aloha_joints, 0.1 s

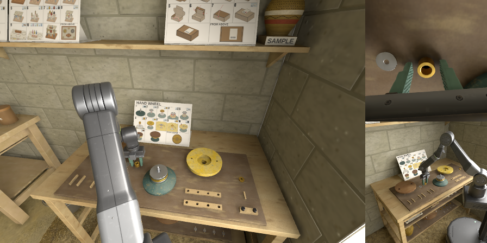R joints 8 53 82 0 45 21, 581 -137 32, 0 0 -100, -48 -88 0, 44. Torso joints 468. Base. Camera -91 -47 730, 72 -44 -54, -52 -85 0
[0.137, 0.927, 1.428, 0.005, 0.784, 0.358, 0.40, 0.468, 0.000, 0.000, 0.000]

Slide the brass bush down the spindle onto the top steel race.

[0.137, 0.927, 1.428, 0.005, 0.785, 0.358, 0.17, 0.468, 0.000, 0.000, 0.000]
